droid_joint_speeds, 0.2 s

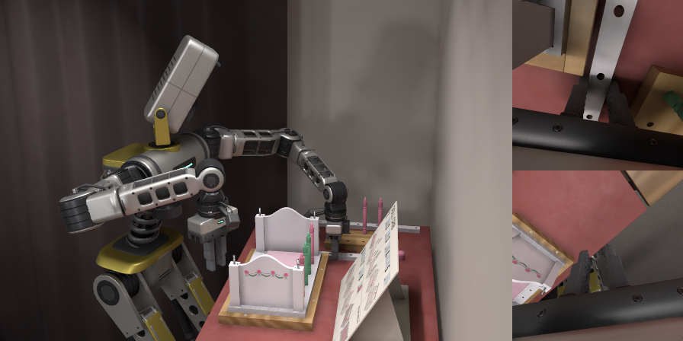R joints 120 68 -102 101 -76 102 -130, 411 -350 282, 0 1 -100, -28 -96 -1, 21. L joints 78 56 -99 92 82 -71 -127, 456 304 16, 0 0 -100, -26 97 0, 25. Torso joints 367. Base. Camera 1107 -1484 951, -43 84 -32, 89 45 -3

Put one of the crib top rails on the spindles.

[-0.01, 0.01, -0.01, 0.01, -0.01, -0.02, 0.00, 0.81, 0.19, 0.06, -0.03, 0.12, 0.09, -0.13, 0.02, 1.00, 0.008, 0.000, 0.000, 0.00]
